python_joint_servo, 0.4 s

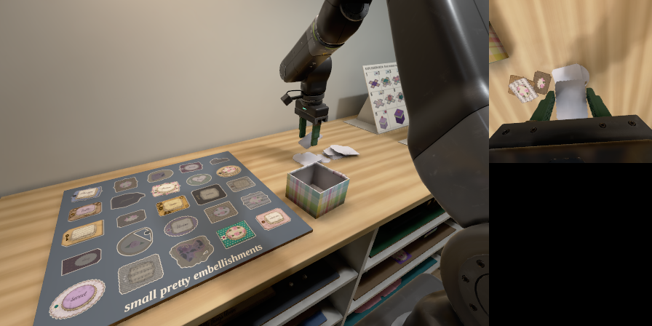R joints 17 52 67 -4 58 -99, 622 -256 87, 3 -7 -100, 99 -11 4, 56. Torso joints 461. Base. Camera 85 276 403, 77 -41 -49, -48 -88 -1
arm.servo_j([0.301, 0.906, 1.172, -0.065, 1.017, -1.731])
arm.gripper.move(0.056)
torso.move(0.461)
base.move(0.000, 0.000, 0.000)

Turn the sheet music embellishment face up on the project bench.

arm.servo_j([0.104, 0.885, 1.465, -0.788, 0.830, -1.190])
arm.gripper.move(0.054)
